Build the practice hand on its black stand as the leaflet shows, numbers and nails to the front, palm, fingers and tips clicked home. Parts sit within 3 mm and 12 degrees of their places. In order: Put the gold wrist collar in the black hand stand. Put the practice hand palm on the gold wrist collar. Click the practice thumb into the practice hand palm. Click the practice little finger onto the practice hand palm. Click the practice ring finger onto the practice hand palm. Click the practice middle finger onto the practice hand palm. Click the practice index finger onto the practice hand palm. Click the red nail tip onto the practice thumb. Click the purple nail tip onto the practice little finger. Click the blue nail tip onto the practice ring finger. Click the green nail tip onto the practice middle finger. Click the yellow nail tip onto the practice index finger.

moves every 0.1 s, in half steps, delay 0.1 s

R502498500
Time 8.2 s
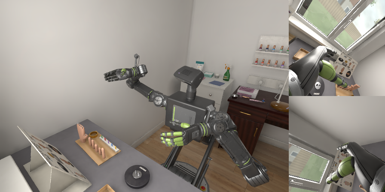C525 R453577492457498410410513542096t515488623i521606624m504606625r487607622l472604602e477622580 L526613401411510544545502589096t515512623i521394624m504394625r487393622l472396602e629663382

R510490500498500502500
R524476500495498509500 L502498500
R543462501493496516500
R557450502491494520500
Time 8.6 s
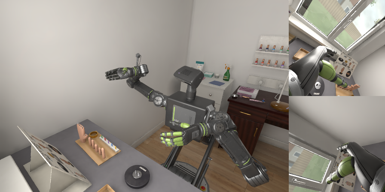C525 R457574493458494409409510541096t515488623i521606624m504606625r487607622l472604602e478621581 L526613401411510544545502589096t515512623i521394624m504394625r487393622l472396602e629663382

R569444502490492522500
R578444503490492524500
R578450503490492524500
R573458501492492522500
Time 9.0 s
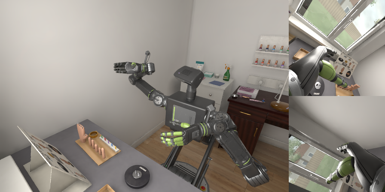C525 R475561494466479408407495535096t515488623i521606624m504606625r487607622l472604602e484613583 L526612401411510544545502589096t515512623i521394624m504394625r487393622l472396602e629663382

R559468502493494517500 L500500498
R543478501494496513500
R524486500497496509500
R510494498
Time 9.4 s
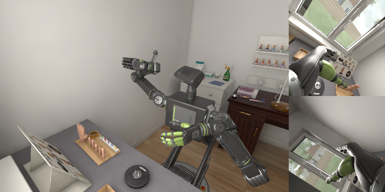C525 R485556494472472408406487533096t515488623i521606624m504606625r487607622l472604602e487610584 L526612401411510544545502589096t515512623i521394624m504394625r487393622l472396602e629663382

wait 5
R500498498
hold
R500498498
R500498498
hold
B500499499
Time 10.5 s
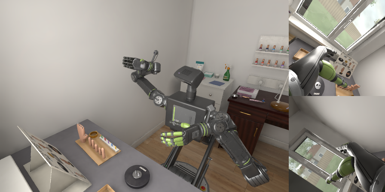C525 R485555494473472408406487532096t515488623i521606624m504606625r487607622l472604602e487609585 L526613401411510544545502589096t515512623i521394624m504394625r487393622l472396602e629663382

B499494492
B497484480
B496472466
B494462454
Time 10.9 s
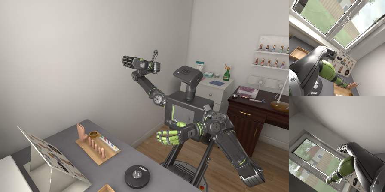C525 R482555503467473410408486537096t515488623i521606624m504606625r487607622l472604602e488610595 L517613408413510549550502587096t515512623i521394624m504394625r487393622l472396602e618663385

B492455444
B490448436
B488443430
B487440426
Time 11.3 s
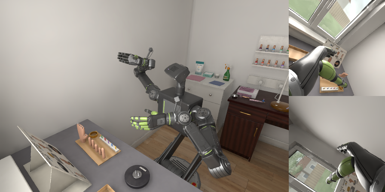C525 R471555536453472416415487551096t515488623i521606624m504606625r487607622l472604602e491610619 L491613436423510563563502578096t515512623i521394624m504394625r487393622l472396602e592663393

B488441426
B488442428
B489445432
B490450438
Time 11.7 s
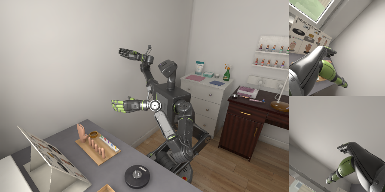C525 R466555587434472430431487571096t515488623i521606624m504606625r487607622l472604602e509609667 L461613486440511580580502560096t515512623i521394624m504394625r487393622l472396602e544663422

B492458447
B494467459
B496476470
B498487483
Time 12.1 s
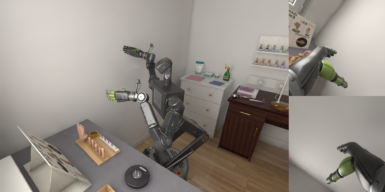C525 R469555613426472439440487579096t515488623i521606624m504606625r487607622l472604602e521609684 L451612513451510586587503549096t515512623i521394624m504394625r487393622l472396602e528663437

hold
hold
hold
hold
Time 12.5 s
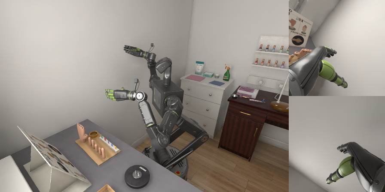C525 R470555614425472440441486580096t515488623i521606624m504606625r487607622l472604602e524609688 L450613515452510587588502548096t515512623i521394624m504394625r487393622l472396602e524663441

hold
hold
hold
hold
hold
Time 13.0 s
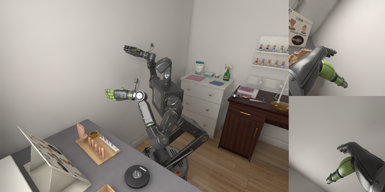C525 R470555616425472440441487580096t515488623i521606624m504606625r487607622l472604602e524609688 L450613516452510587588502548096t515512623i521394624m504394625r487393622l472396602e523663441

hold
R500496500 L500496500
R500486500e500486500 L500486500e500486500
R500470498e500470500 L500470498e500470500
R498456498e500458500 L500456498e498458500
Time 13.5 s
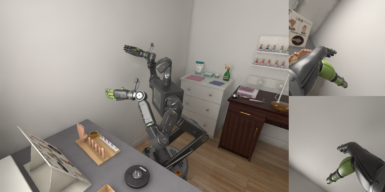C525 R470553616425472440441487580096t515488623i521606624m504606625r487607622l472604602e524606688 L450610516452510587588502548096t515512623i521394624m504394625r487393622l472396602e523660441

R498448498e504452497 L498448498e494452501
R500448498e502452498 L498448500e496452501
R500454500e500456500 L500456500e500456500
R500458500e500458500 L500458498e502458500
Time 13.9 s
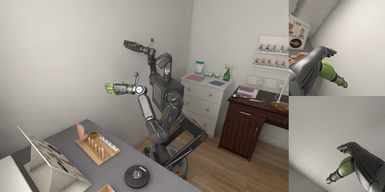C525 R470542615425472440441487580096t515488623i521606624m504606625r487607622l472604602e524596688 L450599516452510587588503548096t515512623i521394624m504394625r487393622l472396602e522650441

R500456498e500458500 L500456498e502458500
R500458498e500458500 L500458498e500460500
R500462498e498462500 L500462500e502462500
R500470500e496466503 L500470500e506468499
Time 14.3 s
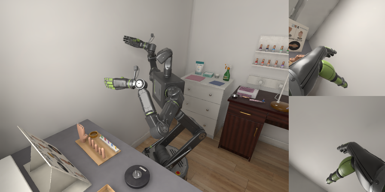C525 R470534615425472440441487580096t515488623i521606624m504606625r487607622l472604602e524589688 L450591516452510587588502548096t515512623i521394624m504394625r487393622l472396602e522643441

R500484500e496482503 Le508482499
hold
hold
hold
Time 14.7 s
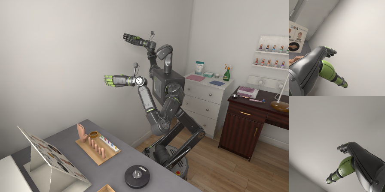C525 R470530615425472440441487580096t515488623i521606624m504606625r487607622l472604602e524585688 L450588516452510587588502548096t515512623i521394624m504394625r487393622l472396602e523639441

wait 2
Li499500500m500504500
Li498500500m500524497r500516501l500505502
Li496500500m501551480r500543492l502529507
Li495500500m502556456r502563465l506558492
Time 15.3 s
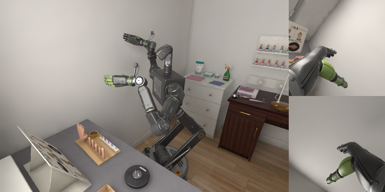C525 R470530615425472440441487580096t515488623i521606624m504606625r487607622l472604602e524585688 L450588516452510587588502548096t515512623i520394624m504409624r487402622l472399604e523638441

Lm502536456r503549448l507559464
Lm501513472r503524456l505535455
Lm501503491r501504479l501509468
Lm500501495l500500488
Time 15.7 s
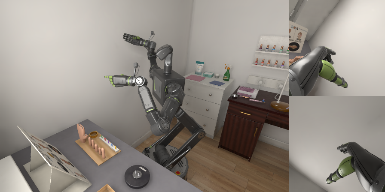C525 R470530615425472440441487580096t515488623i521606624m504606625r487607622l472604602e524585688 L450588516452510587588502548071t515512623i515396624m506456579r490460572l479462569e523638441

Lt500498501i500499500r500499496l500499494
L498504498495498497500
L493512497490496492500t500497501i500503501
L489520498483494487500t500493502i500507502m500500499l501500499
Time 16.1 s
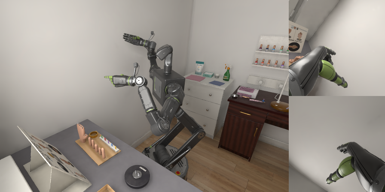C525 R470530615425472440441487580096t515488623i521606624m504606625r487607622l472604602e524585688 L450588516452512587588502548070t515511623i515396624m506456575r490460567l478461561e523638441

L486528498477492482500t500497501i500505501
L484532499474490480500t500495501i500504501
L483536497472488478500t500483502i500515502m500500498r500500497l500500498
L481540495472488478500t500497500i500504500m500500501r499500500l500501500
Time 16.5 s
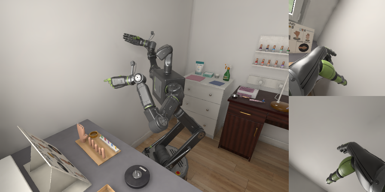C525 R470530615425472440441487580096t515488623i521606624m504606625r487607622l472604602e524585688 L446596515449534579584499554061t515505625i515402626m506456574r490459566l479461560e518630441

L479544496472488478500t500500499m500500501
L476554490472490478500t500504498r500500501l500500501
L471568485474490480500i500500499
L468582477479490483500t500497499i500502499
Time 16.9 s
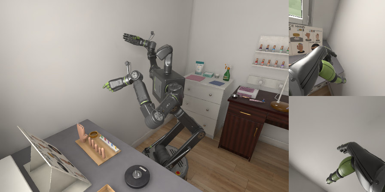C525 R470530616425472440441487580096t515488623i521606624m504606625r487607622l472604602e524585688 L442606513450555567580498560054t515501625i515407626m506456574r490460566l479461560e514627443

L467588473483492487500t500494501i500506501m500500499
L467590471486494490500t500482500i500516500m500500497r500500497l500500498
L466592469488496492500t500499500i499500500m501500500r499500500l501500500
L466592469488496492500m500500501r500500501
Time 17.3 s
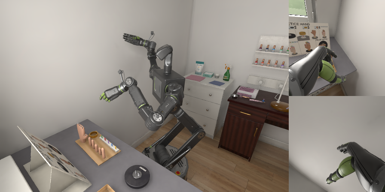C525 R470530616425472440441487580096t515488623i521606624m504606625r487607622l472604602e524585688 L435626507454569556576498565044t516494625i515413626m506456573r490460565l479461559e515631444

L464592470488494492500i500491499l500500501
L465592472488494492500
L467594471488494490500
L466592469488494490500
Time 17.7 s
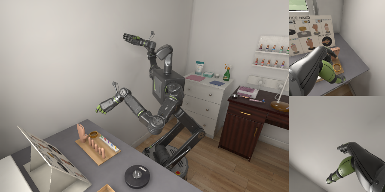C525 R470530615425472440441487580096t515488623i521606624m504606625r487607622l472604602e524585688 L427647501457576548573499568049t515497624i515410625m506456574r490460566l479461560e517638444

L467590471488494492500
L469586475491496493500
L470580479491496493500
L476560490493496495500
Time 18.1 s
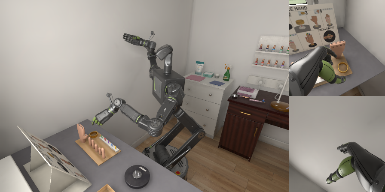C525 R470530615425472440441487580096t515488623i521606624m504606625r487607622l472604602e524585688 L419670494461583539571499571049t516497624i515409625m506456574r490460566l478461560e516645448

L485540505
L493518507
L498506502
L500500500
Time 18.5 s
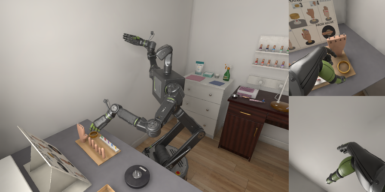C525 R470530616425472440441487580096t515488623i521606624m504606625r487607622l472604602e524585688 L416678494462585537570500572049t516497624i515409625m506456574r490460566l478461560e514647450

hold
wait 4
L502496498
hold
hold
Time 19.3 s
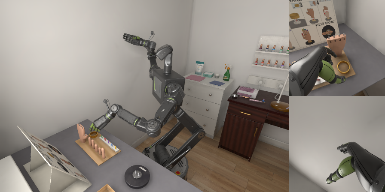C525 R470530616425472440441487580096t515488623i521606624m504606625r487607622l472604602e524585688 L416678494462585537570500572049t516497624i515409625m506456574r490460566l478461560e514647450

hold
L492512503
L483528505
L473540509
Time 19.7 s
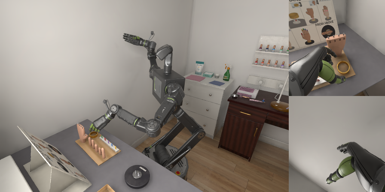C525 R470530616425472440441487580096t515488623i521606624m504606625r487607622l472604602e524585688 L414681494462585537570500572049t516497624i515409625m506456574r490460566l478461560e513648452

L471542509
L477540508
L487534504t500499500i500501500
L496528501
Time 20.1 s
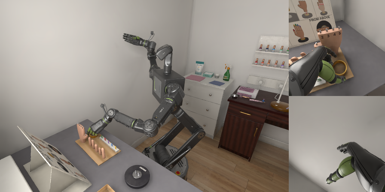C525 R469530616425472440441487580096t515488623i521606624m504606625r487607622l472604602e524585688 L409690496462585537570500571049t516497624i515410625m506456574r490460566l478461560e510651456

L500524500
L502514500
hold
hold
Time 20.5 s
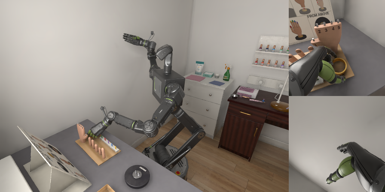C525 R470530616425472440441487580096t515488623i521606624m504606625r487607622l472604602e524585688 L409693496462585537570500571048t515496624i515410625m506456574r490460566l478461560e510653457

L502498498t500494500i500507500
Lt500488500i500513500
Lt500488500i500513500
Lt500489500i500505500
Lt500498500
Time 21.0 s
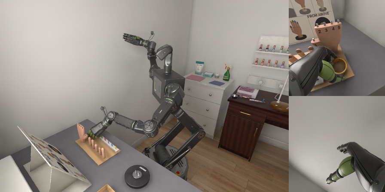C525 R470530616425472440441487580096t515488623i521606624m504606625r487607622l472604602e524585688 L409693496462585537570500572037t515489624i515419625m506456574r490460566l478461560e511653457

Lt500493500i501509500m500500498r500500498l501500498
Lt500488499i501516499m500500497r500500497
Lt500487498m500500497l501500497
Lt501485498i501515498m500500497r500500497
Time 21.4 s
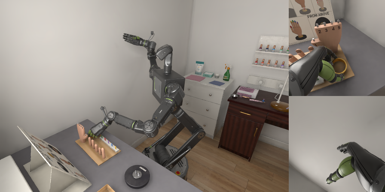C525 R470530616425472440441487580096t515488623i521606624m504606625r487607622l472604602e524585688 L409693496462585537570500572036t515489625i515420626m506456572r490460564l479461558e511653457

Lt501484498m500500497r500500497l501500497
Lm500500497
Lm500500497r500500497l500500498
Lm500500497r500500497l500500498
L500496500
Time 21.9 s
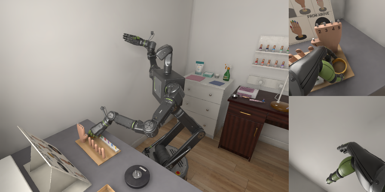C525 R470530616425472440441487580096t515488623i521606624m504606625r487607622l472604602e524585688 L409693496462585537570500572036t515489624i515420626m506456568r491460560l479461554e511653457

L502480500m500500497r500499497l500499498
L502460498e497492496
L507444493
L516442487m500499498r499499499l500499499
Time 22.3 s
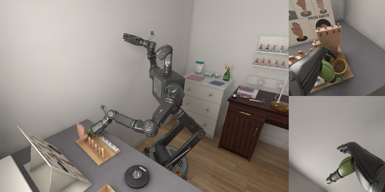C525 R470530616425472440441487580096t515488623i521606624m504606625r487607622l472604602e524585688 L409688496462585537570500572036t515489624i515420626m506456564r491459557l479460552e510651456

L539452465500498500500
L563468444
L578482434500498500500r500498499l500499499
L583488431
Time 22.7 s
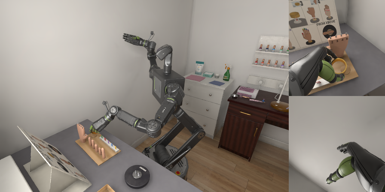C525 R469530616425472440441487580096t515488623i521606624m504606625r487607622l472604602e524585688 L419679487461585536569500572036t515489624i515420626m506455563r490458557l478459551e521647446

L585492430500498500500
L581492431
L581494431500498500500
L581492431
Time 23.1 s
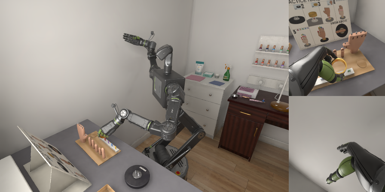C525 R470530615425472440441487580096t515488623i521606624m504606625r487607622l472604602e524585688 L437677473461585535568501574036t515489624i515420626m506455563r490457556l478458551e543639435

L582492433500498500500
L582492433498496500500
L581492431
L581492431500498498500
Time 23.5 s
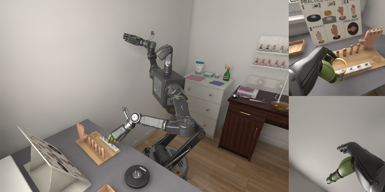C525 R470530615425472440441487580096t515488623i521606624m504606625r487607622l472604602e524585688 L453676460459585534566501575036t515489624i515420626m506455563r490457556l478458551e559630431

L581494431500498498500
L582494433500498500500
L582492433500498500500
L579492431500498500500
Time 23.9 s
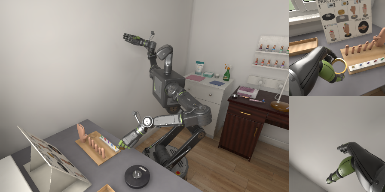C525 R470530615425472440441487580096t515488623i521606624m504606625r487607622l472604602e524585688 L474674443459585533565502576036t515489624i515420626m506455563r490457556l478458551e581605434

L577494432500498500500
L574496432500498498500
L555502434500498498500
L531508436
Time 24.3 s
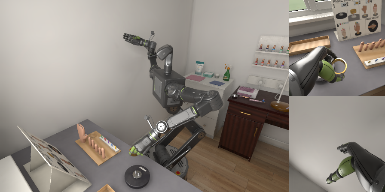C525 R470530615425472440441487580096t515488623i521606624m504606625r487607622l472604602e524585688 L491673428459585532563501577036t515489624i515420626m506455563r490457556l478458551e589591440

L510516439500498500500
L494520442
L486522444
L483522446
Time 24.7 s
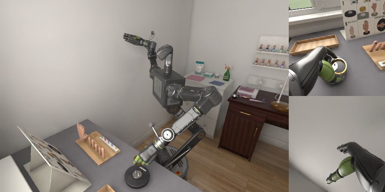C525 R470530615425472440441487580096t515488623i521606624m504606625r487607622l472604602e524585688 L493677415458585532563501578036t515489624i515420626m506455563r490457556l478458551e581589438

L484518456
L487514470
L493506481
L497502492498500500500
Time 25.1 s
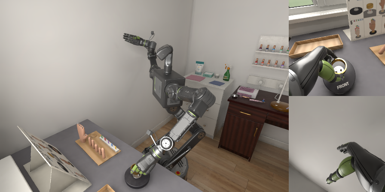C525 R470530615425472440441487580096t515488623i521606624m504606625r487607622l472604602e524585688 L490681406459585532563501578036t515489624i515420626m506455563r490457556l478458551e574591435

L498498498
hold
hold
hold
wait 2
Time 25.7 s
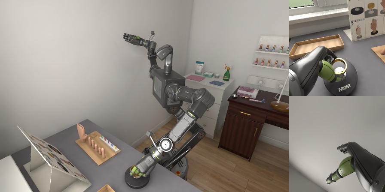C525 R470530615425472440441487580096t515488623i521606624m504606625r487607622l472604602e524585688 L490681405459585532563502578036t515489624i515420626m506455563r490457556l478458551e574591435

L496500503
hold
L496500503
hold
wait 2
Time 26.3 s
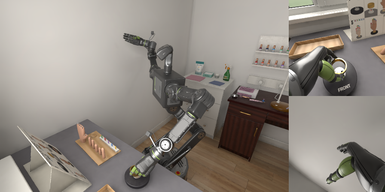C525 R470530615425472440441487580096t515488623i521606624m504606625r487607622l472604602e524585688 L490682406459585532563502578036t515489624i515420626m506455563r490457556l478458551e574591435

L500502502
L501506504
L501508506500498500500
L503508504
L503508504
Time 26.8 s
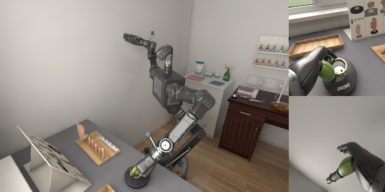C525 R470530615425472440441487580096t515488623i521606624m504606625r487607622l472604602e524585688 L490683406458585532562502578036t515489624i515420626m506455563r490457556l478458551e576593435

L501508504
L501508504500498500500
L503508504
L503508504
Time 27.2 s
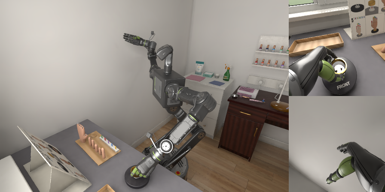C525 R470530615425472440441487580096t515488623i521606624m504606625r487607622l472604602e524585688 L491685407458585531561502579036t515489624i515420626m506455563r490457556l478458551e578597435

L503508504
L501508504500498500500
L501508504
L501508504
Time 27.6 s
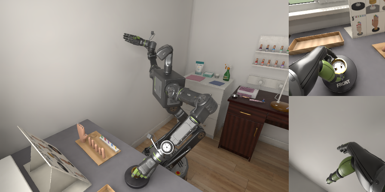C525 R470530615425472440441487580096t515488623i521606624m504606625r487607622l472604602e524585688 L491687408457585531561502579036t515489624i515420626m506455563r490457556l478458551e580600434

L499510504
L498510502
L498510500
L500510500t502485499i501515498
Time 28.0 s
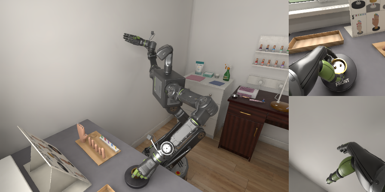C525 R470530615425472440441487580096t515488623i521606624m504606625r487607622l472604602e524585688 L492689408457585531561502579036t515489624i515420626m506455563r490457556l478458551e581602434

L500498500
hold
hold
hold
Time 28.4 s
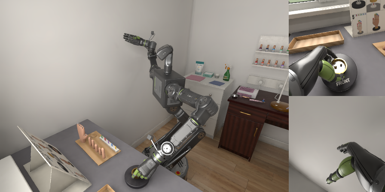C525 R470530615425472440441487580096t515488623i521606624m504606625r487607622l472604602e524585688 L492689408457585531561502579036t516489624i515420625m506455563r490457556l478458551e581601434

L498498502
hold
L498496502
L498494500
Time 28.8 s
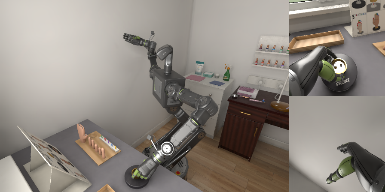C525 R470530615425472440441487580096t515488623i521606624m504606625r487607622l472604602e524585688 L492689408457585531561502579036t516489624i515420625m506455563r490457556l478458551e581601434

L498492500
L498492500503500504500
L498494498503500506500
L500502498
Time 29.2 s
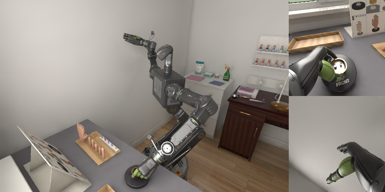C525 R470530615425472440441487580096t515488623i521606624m504606625r487607622l472604602e524585688 L492688408456584532561502579036t516489625i515420625m506455563r490457556l478458551e580601434

L498508500t500485499
L498510500
L498510500
L496510503
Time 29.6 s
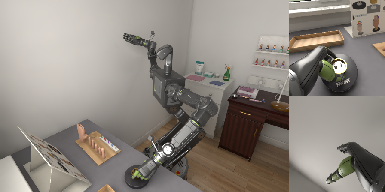C525 R470530615425472440441487580096t515488623i521606624m504606625r487607622l472604602e524585688 L492690407455583532561502579036t516489625i514420625m506455563r490457556l478458551e581603434

L498498500
L498496500
Lt499485498i502515498
hold
